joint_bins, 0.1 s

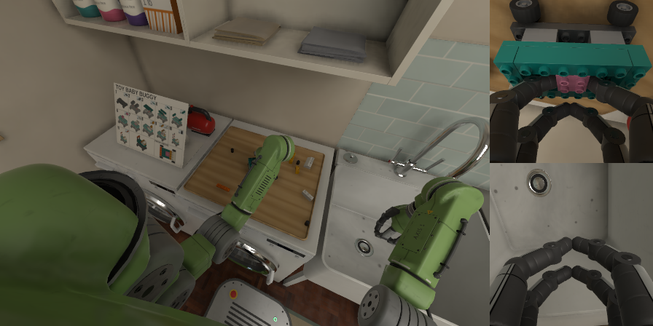R joints 15 -12 78 48 120 149 -72, 492 -291 66, 0 0 -100, -100 7 0, 0, tips 18 -5 146, 18 8 146, -18 7 145, -18 -6 146. L joints -13 -5 52 75 116 117 88, 601 197 92, 48 30 -83, -53 85 0, 25, tips 18 21 145, 18 -20 146, -18 -6 146, -18 4 146. Torso joints 691. Base. Camera 101 54 685, 58 27 -77, 43 -90 1

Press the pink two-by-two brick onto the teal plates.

128 128 128 128 128 128 128 0 128 128 128 128 128 128 128 128 128 128 128 128 128 128 127 128 129 127 129 20 128 128 128 128 128 128 128 128 128 128 128 128 128 128 128 128
